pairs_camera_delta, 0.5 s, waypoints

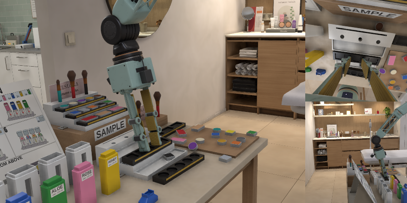R -10 116 1105, 25 97 8, 58 -22 78, 46. Camera 455, -5 -97 -25

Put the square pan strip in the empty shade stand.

position x=-1 y=+6 z=+4 rotation rx=-2.6 ry=+1.2 rz=-4.3 grip=+10
